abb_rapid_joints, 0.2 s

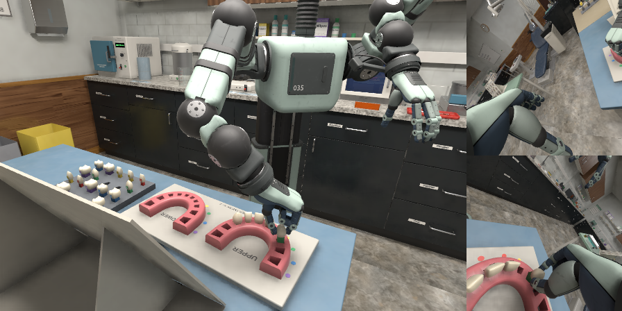R joints 113 13 -20 73 -62 -28 -61, 539 -228 64, 0 4 -100, 20 98 4, 7, tips 13 25 104, 13 51 105, 5 38 52, -9 36 47. L joints 145 10 55 118 54 -2 12, 472 46 230, 0 0 -100, -100 0 0, 81, tips 13 10 103, 18 -89 104, 3 -89 105, -11 -90 102. Torso joints 754. Base. Camera 933 -408 395, -90 19 -39, 20 98 2
T_ROB_R: MoveAbsJ [113.3,13.0,-19.6,73.0,-62.1,-27.8,-61.2], vmax, fine, tool0;
T_ROB_R: g_MoveTo 6.5;
T_ROB_R: Set_thumb [12.7,25.4,104.2];
T_ROB_R: Set_index [13.0,51.1,105.2];
T_ROB_R: Set_middle [5.0,37.9,52.2];
T_ROB_R: Set_ring [-8.6,36.0,47.5];
T_ROB_L: MoveAbsJ [145.0,10.4,55.2,117.5,54.5,-2.2,12.3], vmax, fine, tool0;
T_ROB_L: g_MoveTo 80.6;
T_ROB_L: Set_thumb [12.6,10.3,103.3];
T_ROB_L: Set_index [17.8,-89.0,104.3];
T_ROB_L: Set_middle [3.4,-89.5,105.3];
T_ROB_L: Set_ring [-10.6,-90.1,102.1];
Set_torso [754.4];
Set_base [0.0,0.0,0.0];

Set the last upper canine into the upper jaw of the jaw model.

T_ROB_R: MoveAbsJ [111.9,13.2,-19.5,72.5,-61.8,-27.0,-61.9], vmax, fine, tool0;
T_ROB_R: g_MoveTo 0.0;
T_ROB_R: Set_thumb [14.6,39.1,100.1];
T_ROB_R: Set_index [15.2,37.0,100.2];
T_ROB_R: Set_middle [5.0,38.0,52.1];
T_ROB_R: Set_ring [-8.6,36.0,46.5];
Set_base [-0.2,0.0,0.0];
